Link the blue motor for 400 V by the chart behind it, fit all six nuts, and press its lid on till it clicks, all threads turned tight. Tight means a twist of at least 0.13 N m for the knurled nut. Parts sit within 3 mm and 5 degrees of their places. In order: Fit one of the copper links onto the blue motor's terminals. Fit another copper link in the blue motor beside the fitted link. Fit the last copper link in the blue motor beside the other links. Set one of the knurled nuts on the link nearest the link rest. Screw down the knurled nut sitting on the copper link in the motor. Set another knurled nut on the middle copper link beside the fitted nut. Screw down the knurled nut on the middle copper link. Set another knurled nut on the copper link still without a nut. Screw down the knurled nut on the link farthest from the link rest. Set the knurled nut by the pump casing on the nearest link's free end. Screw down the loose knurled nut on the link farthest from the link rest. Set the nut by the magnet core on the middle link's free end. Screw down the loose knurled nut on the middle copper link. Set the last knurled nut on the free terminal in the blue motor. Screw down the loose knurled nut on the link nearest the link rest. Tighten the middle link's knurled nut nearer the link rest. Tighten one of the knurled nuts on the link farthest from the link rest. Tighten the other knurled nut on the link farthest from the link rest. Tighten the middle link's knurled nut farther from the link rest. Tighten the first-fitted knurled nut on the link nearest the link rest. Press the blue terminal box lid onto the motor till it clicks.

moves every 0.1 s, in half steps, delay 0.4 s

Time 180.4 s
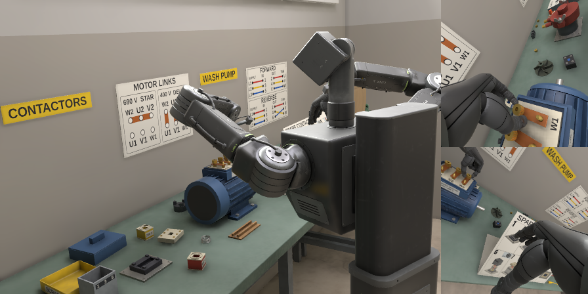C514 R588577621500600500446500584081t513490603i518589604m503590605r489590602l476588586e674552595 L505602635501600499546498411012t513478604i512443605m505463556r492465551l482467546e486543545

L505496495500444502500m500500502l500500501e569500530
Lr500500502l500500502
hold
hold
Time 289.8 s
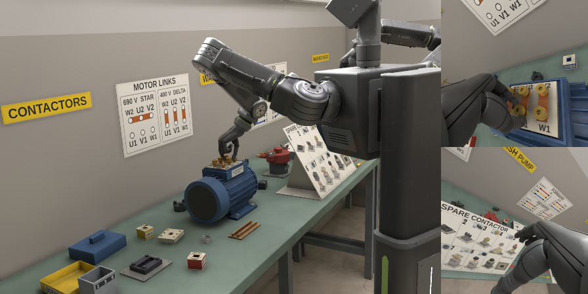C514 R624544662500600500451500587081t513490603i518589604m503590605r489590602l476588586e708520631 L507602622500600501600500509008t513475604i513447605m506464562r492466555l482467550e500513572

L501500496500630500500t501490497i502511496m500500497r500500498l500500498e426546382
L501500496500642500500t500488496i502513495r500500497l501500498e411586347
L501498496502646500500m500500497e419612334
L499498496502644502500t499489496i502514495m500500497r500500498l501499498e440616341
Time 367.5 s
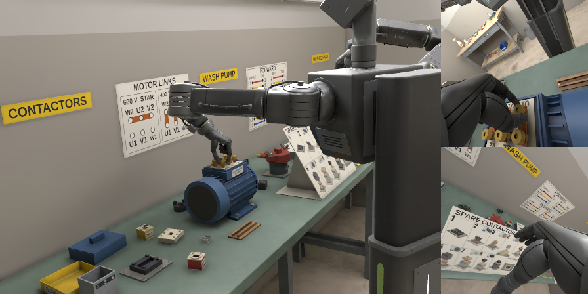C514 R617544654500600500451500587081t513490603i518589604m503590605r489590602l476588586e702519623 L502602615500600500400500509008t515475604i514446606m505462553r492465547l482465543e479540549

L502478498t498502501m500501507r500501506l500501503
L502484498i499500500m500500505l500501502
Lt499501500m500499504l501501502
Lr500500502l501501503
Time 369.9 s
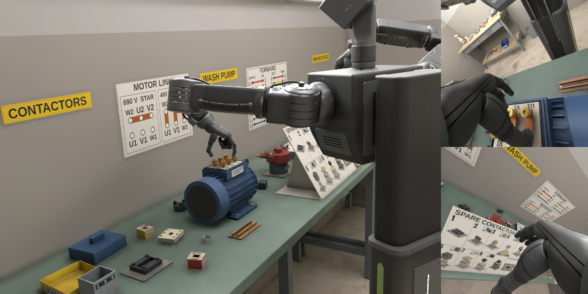C514 R617544653500600500451500587081t513490603i518589604m503590605r489590602l476588586e702519622 L502597615498600500400498503034t513492594i513427596m505463562r492467556l482468550e479537547

L502504498499484508500t500498500i500505500
L500504500499484508500t500501500i501505500
L502504500499482508500t500501500
L502504500499482506500t500498500i500502500
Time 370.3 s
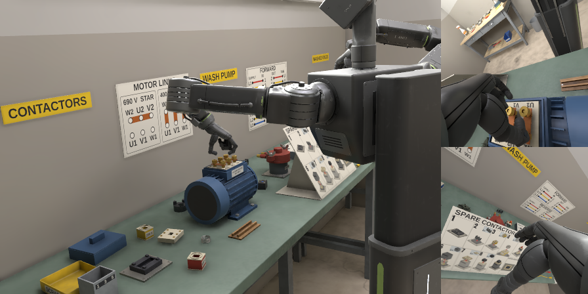C514 R617544653500600500451500587081t513490603i518589604m503590605r489590602l476588586e702519622 L502598615494600499400494494019t514482590i514439591m505463562r492467556l482468550e479537546

L500504498499482506500t500498500
L500504498499484506500t500497499i500503499m500500499r500500499
L500504498499484508500t500499500i500500501m500501500r500499500
L502504498499484508500t500499500i500502500
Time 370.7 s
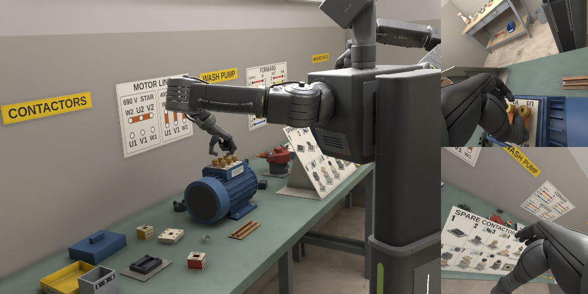C514 R617544653500600500451500587081t513490603i518589604m503590605r489590602l476588586e702519622 L502599616490599498402490486017t514482591i515443591m505463562r492467556l482468550e479536544

L502504498499486506500t500499500i500499500m500500501e502488498
L502504498499488506500i500499500
L502504500499488504500
L502502500499490504500
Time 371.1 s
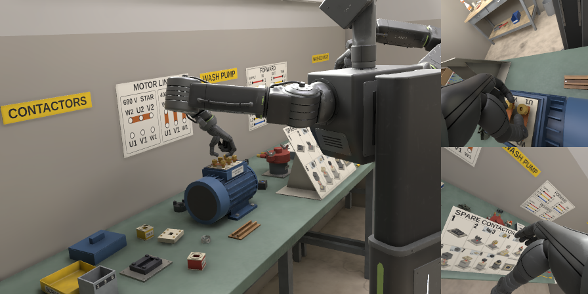C514 R617544653500600500451500587081t513490603i518589604m503590605r489590602l476588586e702519622 L501600615486599496404485476013t514479590i514444592m505464562r492466555l482468550e478536543

L502506498
L500512498
L500516498
L500518498
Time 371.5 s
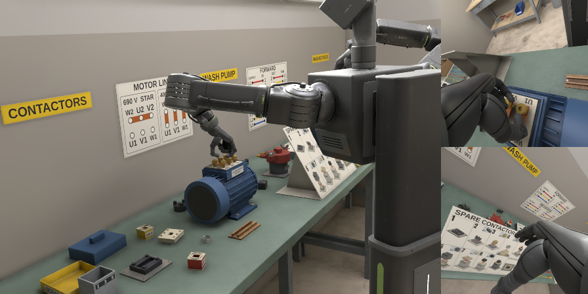C514 R617544653500600500451500587081t513490603i518589604m503590605r489590602l476588586e702520622 L501601616484599494406483470013t514478590i514443592m505463563r492466555l482468550e479534543

L500518498
L502514498
L502508498
hold
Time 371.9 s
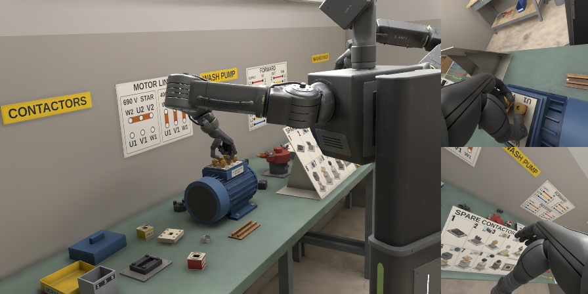C514 R617544653500600500451500587081t513490603i518589604m503590605r489590602l476588586e702520622 L501604616483598494407482469013t514478590i514443592m505463563r492466555l482468550e479535543

hold
hold
Lt501495500i501505500
hold
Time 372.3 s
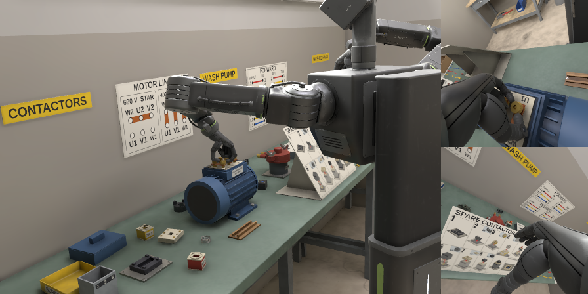C514 R617544653500600500451500587081t513490603i518589604m503590605r489590602l476588586e702520622 L501605615483598494407482469013t514478590i514443592m505463563r492466555l482468550e479536544

Li500505500
Li500505500
Lt500500499i501504498
Lt501491495i503512493m500500498r500500498l500499499
Lt502483490i504518487m500500497l501500498
Lt502481490i504520486r500500497
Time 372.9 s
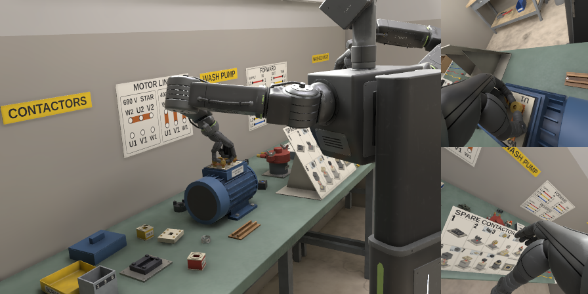C514 R617544653500600500451500587081t513490603i518589604m503590605r489590602l476588586e702520622 L501605616483598494407482469007t515475590i515447592m505463563r492466555l482468550e479536544

L499500496502508500500t502480489i503521485m500500497l501500498
L499500496502522500500i504522485m500500497r500500498l500500498
L500500498500536500500r500500498l500500498
L499500496500546500500m500500497r500500498l500500498
L499500496500550500500e506504529
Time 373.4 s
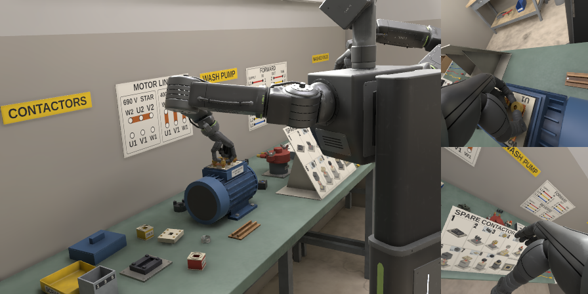C514 R617544653500600500451500587081t513490603i518589604m503590605r489590602l476588586e702520622 L501605616483598494406482470006t514473589i515448592m505463560r492466553l483467548e479536544

L501502496500550500500i505522484m500500498r500500498l500499498
L501502494500550500500m500500498r500500498
L501502494500550500500e511496533
L499502494500552500500e513488534
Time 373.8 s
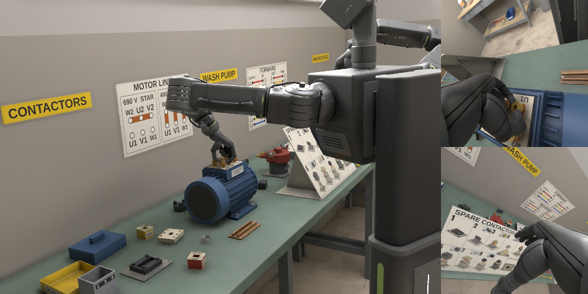C514 R617544654500600500451500587081t513490603i518589604m503590605r489590602l476588586e702519622 L501605616483598498402482488005t517473590i515448593m505463556r492466551l482467545e479537547

L499502494500552500500i505522483m500499498r500499499l500499499
L499502494500552500500e515484536
L499502494498550500500e517480536
L497502494498546500500
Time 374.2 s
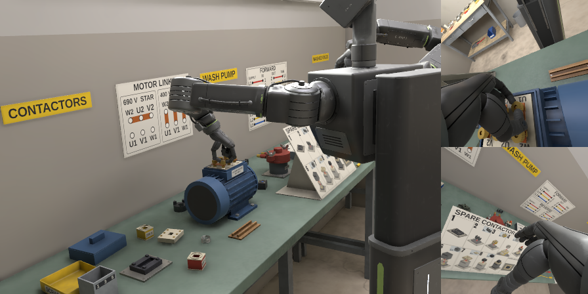C514 R618544654500600500451500587081t513490603i518589604m503590605r489590602l476588586e702519623 L502605616483598503403483515005t517473590i515448593m505463554r492466549l482466544e481536551

L497502494500536502500t497480489r499499499l500499500e514484526
L497502494500526502500
L497502492500520500500
L495502495500518500500e508492515
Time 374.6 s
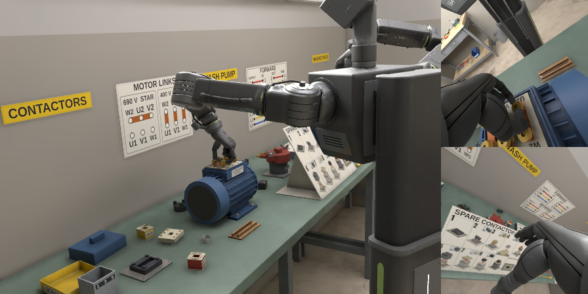C514 R618544654500600500451500587081t513490603i518589604m503590605r489590602l476588586e702519622 L502605616484599507411483542006t519473590i515448593m505462552r492465548l482465543e483533557

L495502495500518500500
L495502495500518500500e511486517
L495502493500518500500
L497500496500496500500e500502502
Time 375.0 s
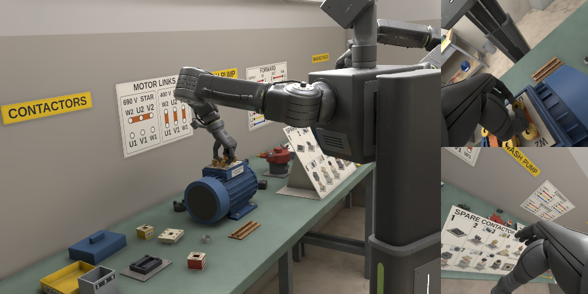C514 R618544654500600500451500587081t513490603i518589604m503590605r489590602l476588586e702519622 L502605616485598510418483554006t519473590i515448593m505462552r491464547l482465543e484532559

Le495512497
hold
Lt496481488i506523481
hold
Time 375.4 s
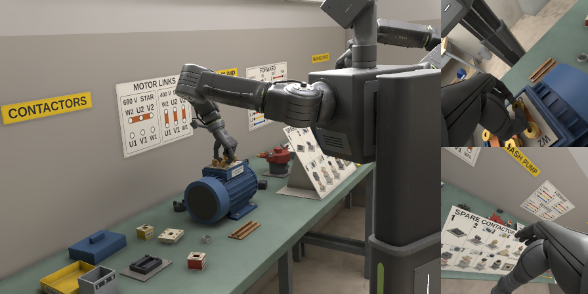C514 R618544654500600500451500587081t513490603i518589604m503590605r489590602l476588586e702519622 L502605616486598511423483561006t519473590i515448593m505462552r491464547l482465543e485530560

L500500498
hold
hold
hold
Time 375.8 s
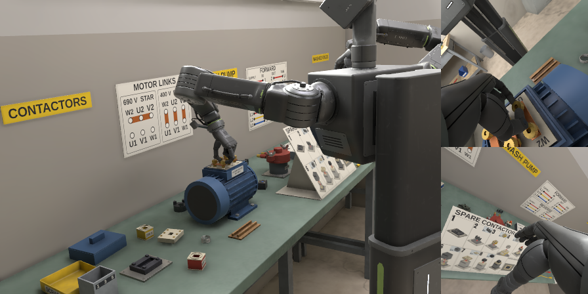C514 R617544653500600500450500587081t513490603i518589604m503590605r489590602l476588586e702519622 L502605616486599510420483557006t518473590i515448593m505462552r491464547l482465543e485531559

L500500498500500500500
Lt496481489
hold
hold
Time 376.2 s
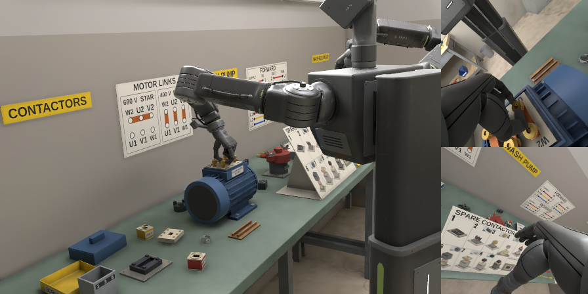C514 R617544653500600500450500587081t513490603i518589604m503590605r489590602l476588586e702519623 L502605616486598510420483557006t518473590i515448593m505462552r491464547l482465543e485531559

L500500498500502500500t497486492i504519487
L500500498500504500500t498495498i501507497
Lt500501500i500499500
L500498498500502500500t500502500
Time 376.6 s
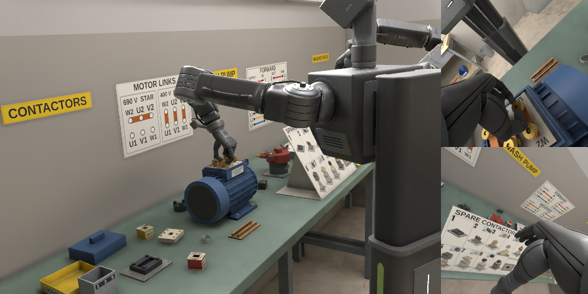C514 R617544653500600500450500587081t513490603i518589604m503590605r489590602l476588586e702519623 L502605616486598510419483557006t517473590i515448593m505462552r491464547l482465543e485531559

L500490498t500503500i500498500
L500482498t500503500i500497499e507480505
L500476498t499504500i499495499m500500502r500501501l500501501
L502478498500496502500t498503500i499496499m500501505r500501504l500500502
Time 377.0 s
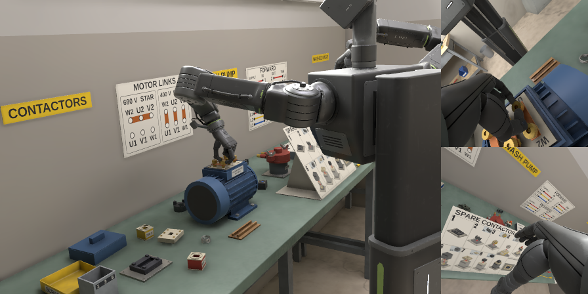C514 R617544653500600500451500587081t513490603i518589604m503590605r489590602l476588586e702519622 L502605616486599510420483558006t517473590i515447593m505462552r491464547l482465543e485531559

L504486501500484502500i500498499r500501503l500501503
L507492507500468500500t498501500m500500505r500501506l501502505e502490500
L508496513500450500500i500501500m500500505
L511498517500436500500l500500502
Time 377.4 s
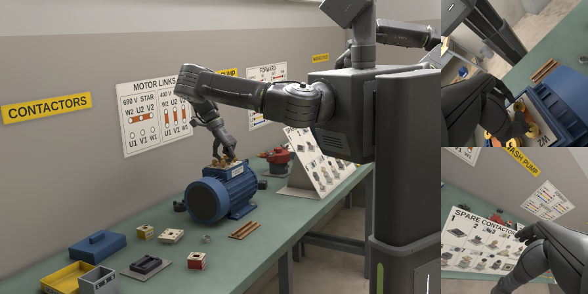C514 R617544653500600500451500587081t513490603i518589604m503590605r489590602l476588586e702519622 L502602616486599510420483558012t517477590i514443592m505462553r491465548l481465543e485528559

L511500517500426500500m500500503r500500502l500500501
L513500518500422500500l500500501e486514476
L513498518500422500500m500500501e484522472
L513498518502424500500e481530470
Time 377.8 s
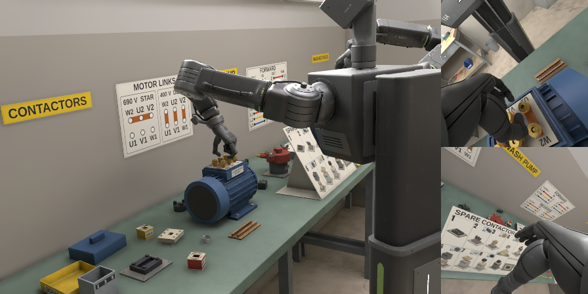C514 R617544653500600500451500587081t513490603i518589604m503590605r489590602l476588586e702519623 L503601618484598507411482541013t515478590i514442592m505463560r491466554l482467548e485527558

L510498515502432500500l501500501e484526472
L508500513502442498500e489516477
L505504507502462498500e494508489
L504510501
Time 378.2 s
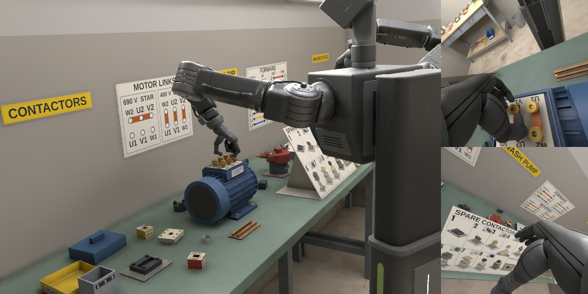C514 R617544653500600500451500587081t513490603i518589604m503590605r489590602l476588586e702519622 L505601621482598498402482495013t515478590i514442592m505463562r491466555l482467549e483530554

L502516500
L500518498
L500518498
L500514498
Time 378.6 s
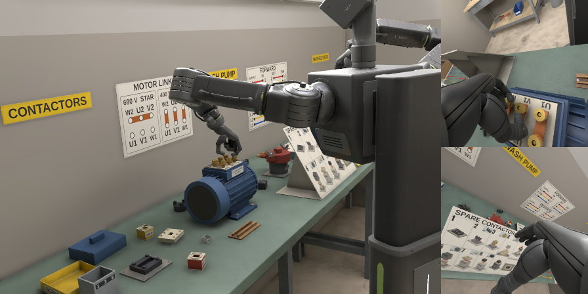C514 R617544653500600500451500587081t513490603i518589604m503590605r489590602l476588586e702519622 L506602623484598495406483470013t515478590i514442592m505463562r491466556l482467550e481532551

L502508498
hold
hold
hold
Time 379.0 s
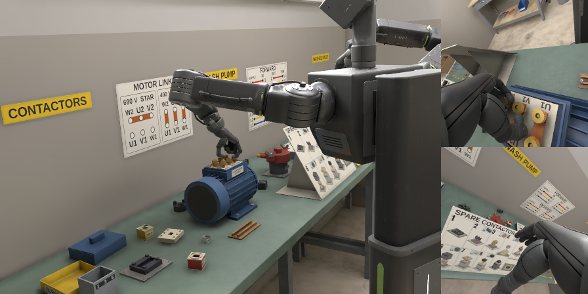C514 R617544653500600500451500587081t513490603i518589604m503590605r489590602l476588586e702519622 L506605623484599495406483469013t515478590i514442592m505463562r491466556l482467550e481533551

Lt500498501i501503500
Lt500495501i501505500
Lt500496500i501505500
Lt500497500i500505500
Li500500499
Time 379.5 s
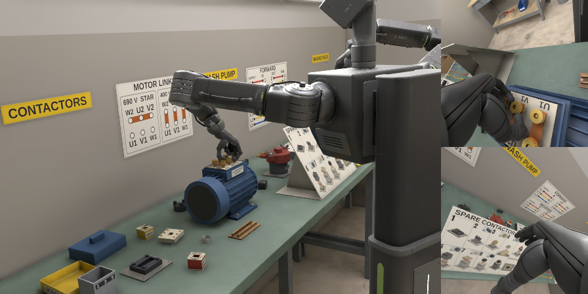C514 R617544653500600500451500587081t513490603i518589604m503590605r489590602l476588586e702519622 L506605623484599495406483469013t515478590i514443592m505463562r491466556l482467550e481533552

Lt500495497i501508496m500500499r500500499l500500499
Lt501486492i503515490m500500497r500500497l500500498
Lt502484490i504518489
L499500496500502500500t503483490i504519487m500500497l501500498
L499498496500516500500t502482490i503520487m500500497r500500498l501500498
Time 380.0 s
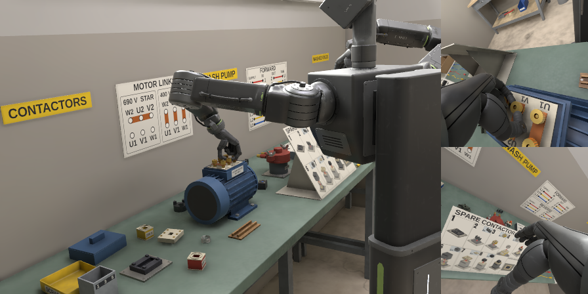C514 R617544653500600500451500587081t513490603i518589604m503590605r489590602l476588586e702519622 L506605623484599495406483469006t514473590i515447592m505463561r491466555l482467549e481533552

L499498496500530500500t503481489i505521486r500500498
L499500496500542500500m500500497r500500498l500500498
L499500496500546500500i505522485r500500498l500500498e510504527
L499500496500548502500
L499500494500548502500m500500498r500500498l500500498
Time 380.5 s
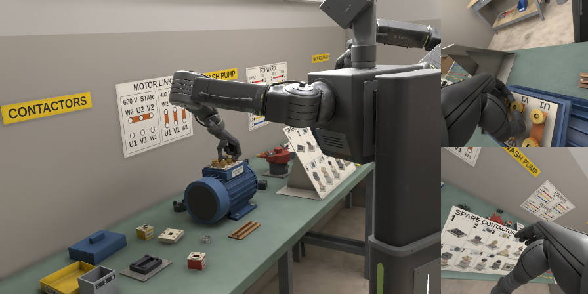C514 R618544653500600500451500587081t513490603i518589604m503590605r489590602l476588586e702519622 L506605623483599496405483476005t515473590i515447592m505463557r491466552l483467547e481534553

L499500494500548500500
L499500494500548500500
L499500494500548500500t499481489m500499498r500499499l500499499
L499500492500548500500e515496530
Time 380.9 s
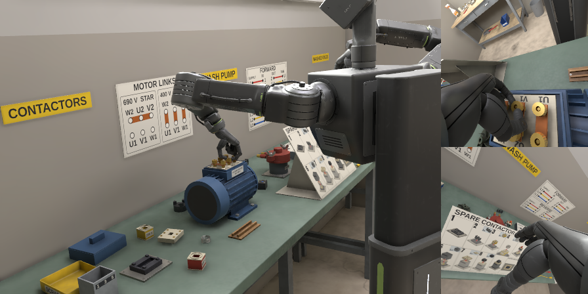C514 R618544654500600500451500587081t513490603i518589604m503590605r489590602l476588586e702520622 L507605624483598500402483498005t517473590i515447592m505463555r492466550l482467545e483535557

L499500492498540500500e514492524
L497500492498530500500e513488522
L497500494500522502500t498481488i505522484r500499499l500499500e511488517
L497500494500518502500
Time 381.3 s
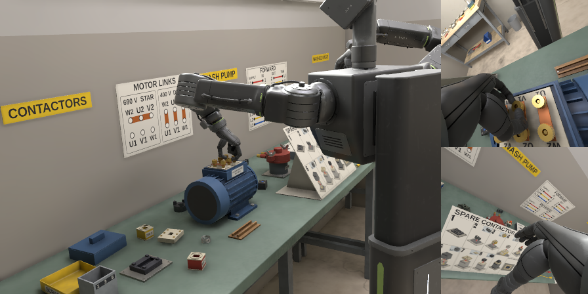C514 R618544654500600500451500587081t513490603i518589604m503590605r489590602l476588586e702520622 L507605624483598505405483527005t518473590i515448592m505462553r492466548l482466543e485536560

L497502494500518500500
L497502494500516500500
L497502494500518500500
L497502494500518500500e508496511
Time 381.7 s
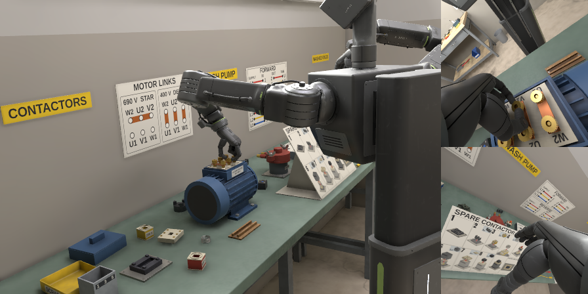C514 R618544654500600500451500587081t513490603i518589604m503590605r489590602l476588586e702519622 L507605624484598507410482540005t518473590i515448592m505462552r492465548l482465543e486534563

L497502494500518500500t497482488i505522483r500499499
L495500495500516500500
L495500495500516502500e508492511
L495500495500518502500
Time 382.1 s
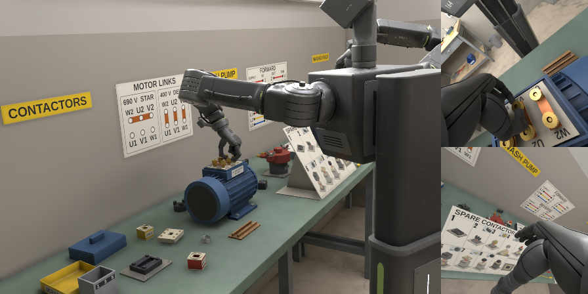C514 R618544654500600500450500587081t513490603i518589604m503590605r489590602l476588586e702519622 L507605624485598508414483547005t519473590i515448592m505462552r492465548l482465543e487534565

L497500496500500500500
hold
Lt495482489
hold
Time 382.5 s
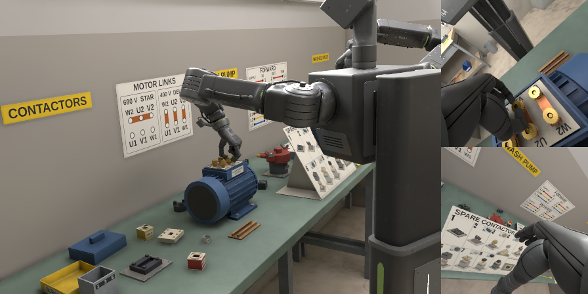C514 R618544654500600500451500587081t513490603i518589604m503590605r489590602l476588586e702519622 L507605624486598510419482556005t519473590i515447592m505462552r492464547l482465543e488533566

hold
Lt499484491i505521485
Lt498492496i502511494
Lt500501500i500500501
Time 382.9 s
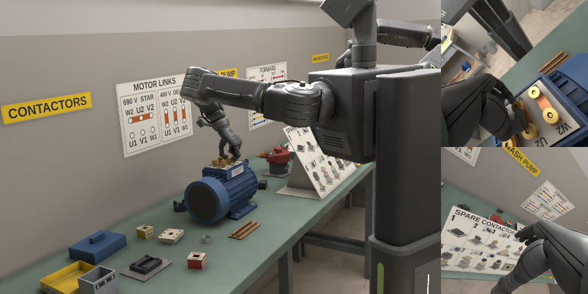C514 R618544653500600500450500587081t513490603i518589604m503590605r489590602l476588586e702519623 L507605624486599509417483553005t518473590i515448592m505462552r492464547l482465543e488533566

L497498496i500499500
L497490496t500502500i500498500
L500480498t500503500i500497499
L500476498t500504500i500496499e504484499
L502478498500496500500t498504500m500501504r500501504l501502502e504484499
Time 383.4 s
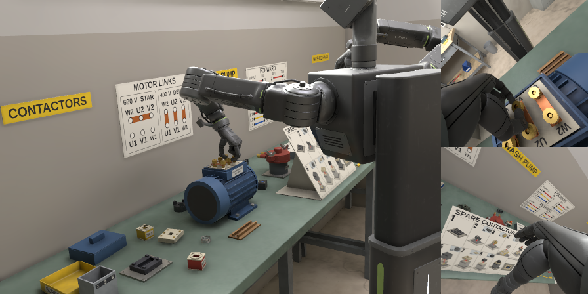C514 R618544653500600500451500587081t513490603i518589604m503590605r489590602l476588586e702519623 L507605623486599509417483553006t518473590i515447593m505462552r492464547l482465543e488533566

L505484503500480500500t497503500m500502506r500501503l500501502e504484499
L507490509500458500500m500501507r500502506l500502505e499490496
L513496516500436500500t498501500i500501499m500500505r500500503l500501504e497494490
L513498520500420500500m500500504r500500503l500500503
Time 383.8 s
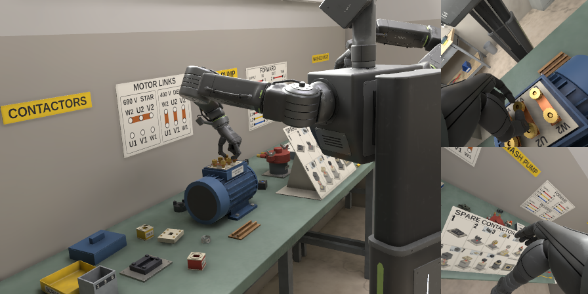C514 R617544653500600500450500587081t513490603i518589604m503590605r489590602l476588586e702519622 L507602623486599509417483553012t518477590i514443592m506462553r492464547l482465543e488531565

L515500522500412500500i500501500r500500502l501500501e486506476
L515498522502410500500m500500502l501500501e480520473
L515500520502418500500r500500502
L513500518502430500500r500500501l500500501
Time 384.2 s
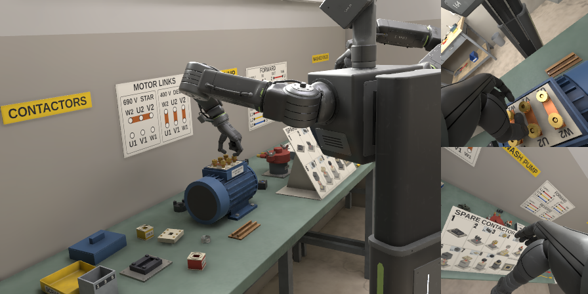C514 R617544653500600500451500587081t513490603i518589604m503590605r489590602l476588586e702520622 L509601626483598504405483526013t515479590i514443591m505464560r492465553l482467548e488529564

L508504511502452498500l500500501
L505510505r500501501
L502516500
L500518498500498500500
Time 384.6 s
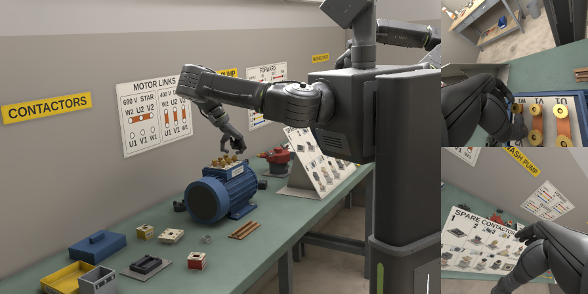C514 R617544653500600500451500587081t513490603i518589604m503590605r489590602l476588586e702519622 L511601629482598496404482480013t515479590i514443592m505464562r492466555l482467549e485531560

L500516498
L500512498
L502508498
hold
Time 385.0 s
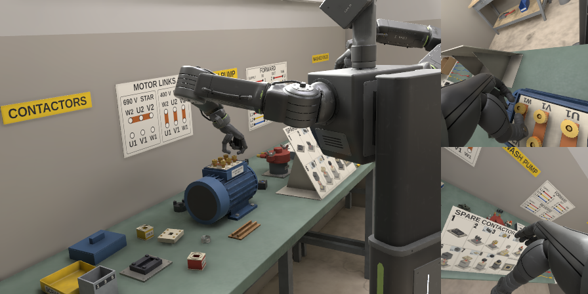C514 R617544653500600500451500587081t513490603i518589604m503590605r489590602l476588586e702519622 L512603630484599495406483469013t515479590i514443592m505464562r492466556l482467550e485532559

hold
hold
Lt500498500i500503500
Lt500495500i501505500
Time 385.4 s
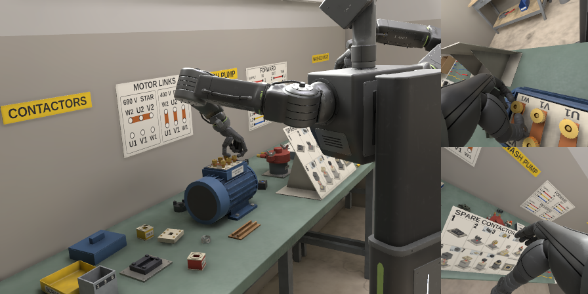C514 R617544653500600500451500587081t513490603i518589604m503590605r489590602l476588586e702519622 L511605630484598495406483469013t515479590i514443592m505464562r492467556l482467550e485533560

Li501505500
Li501505500
Lt500499500i500500499
Lt500495497i501508496m500500499r500500499l500500499
Lt502486493i503515491m500500497r500500497l500500498
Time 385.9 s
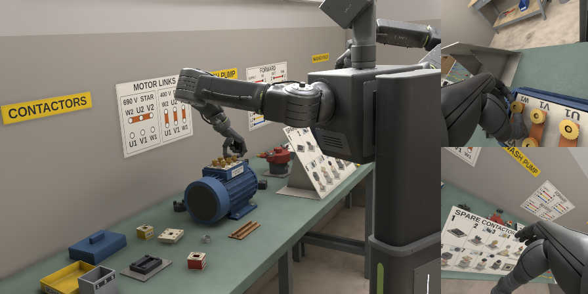C514 R617544653500600500451500587081t513490603i518589604m503590605r489590602l476588586e702519622 L512605630484598495406483470007t515475590i515447592m505464562r492467556l482467550e485533560

Lt502481489i504520487
L499500496500502500500i505520486m500500497l501500498
L499500496500514500500t503480489i505522486m500500497r500500498l501499498
L499500496500530500500r500500498
L499500496500542500500i505522485m500500497r500500498l500500498e509510521
L499500496500548500500r500500498l500500498
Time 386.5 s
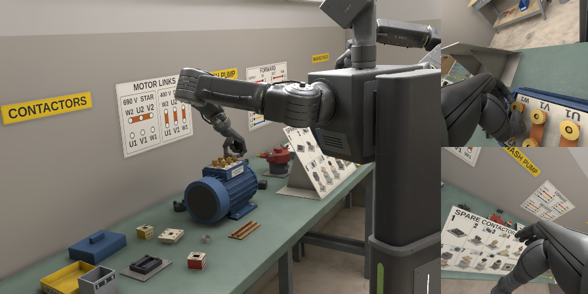C514 R618544653500600500451500587081t513490603i518589604m503590605r489590602l476588586e702519622 L512605630484598495406483470006t515474590i515447592m506464560r492467553l482467548e485533560

L499500496500550500500
L499502496500550500500m500500498r500500498l500500498
L499502496500550500500
L499500496502550500500e517504530
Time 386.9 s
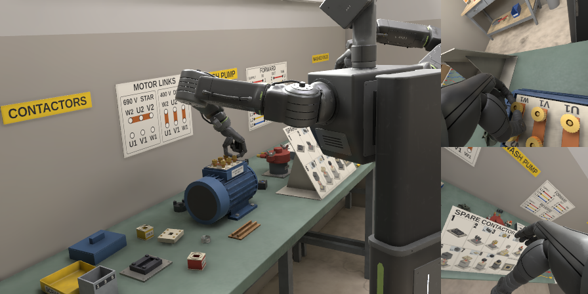C514 R618544654500600500451500587081t513490603i518589604m503590605r489590602l476588586e702519622 L512605630483599498402483488006t515473590i515448592m506463556r492467551l482467546e486534562

L497500496500550500500i505522484m500499499r499499499l500499499
L497500496500550502500
L497502494500548502500e518498528
L497502494500548502500e520490527
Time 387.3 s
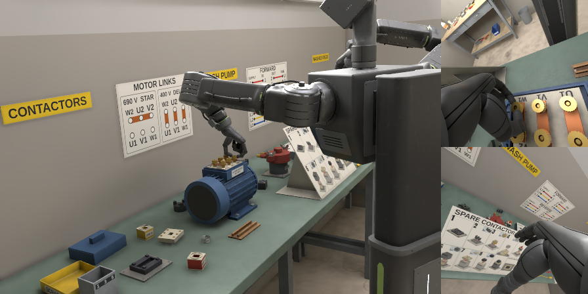C514 R618544654500600500451500587081t513490603i518589604m503590605r489590602l476588586e702519622 L512605631483599503403483516006t516473590i515448592m506463554r492467549l482467544e488536566

L497502494500550500500t500481488m500500499r500499499l500499499e524482529
L497502494500550500500e529474532
L497502494500550500500e535464533
L497502494500550500500e540460535
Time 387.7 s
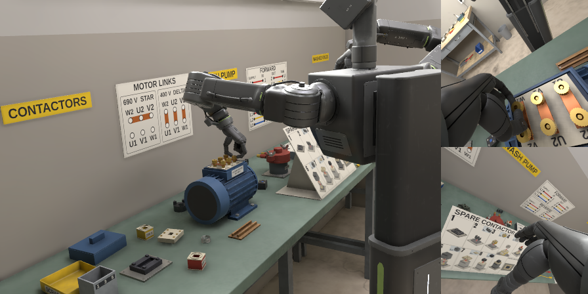C514 R618544654500600500451500587081t513490603i518589604m503590605r489590602l476588586e702519622 L512605631484598507409483539006t517473590i515448593m506462553r491466548l482466543e491535570

L495500495500550502500e541460534
L495500495500546502500e539466531
L493500495500534502500
hold
